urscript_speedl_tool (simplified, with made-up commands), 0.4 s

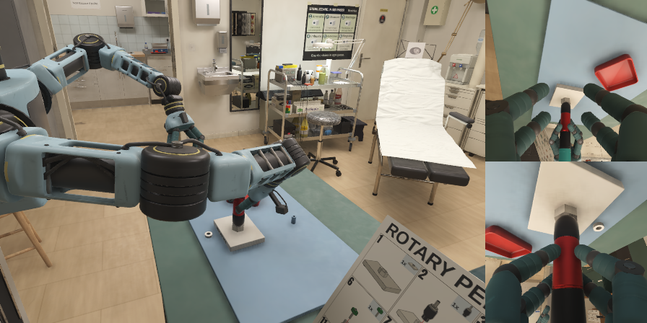R 0 431 691, -47 77 43, -67 0 -75, 13, tips 20 -13 130, 19 17 131, -19 16 131, -19 -14 131. L -160 373 872, 32 87 -38, 75 0 66, 36, tips 19 26 131, 19 -26 131, -19 -26 131, -19 26 131. Base. Camera 1407, 1 41 91, 100 -2 0

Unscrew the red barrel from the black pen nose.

right: speedl(in_tool([-0.002, 0.000, 0.002, -0.02, -0.01, 0.00]), a=5)
right: rq_move(196)
right: set_thumb([0.001, -0.030, 0.007])
right: set_index([-0.001, 0.036, 0.006])
right: set_middle([-0.001, 0.035, 0.007])
right: set_ring([-0.001, -0.032, 0.006])
left: speedl(in_tool([0.000, 0.000, 0.000, 0.00, 0.00, 0.00]), a=5)
left: rq_move(172)
left: set_thumb([0.000, 0.000, 0.000])
left: set_index([0.000, 0.000, 0.000])
left: set_middle([0.000, 0.000, 0.000])
left: set_ring([0.000, 0.000, 0.000])
set_base([0.000, 0.000, 0.000])
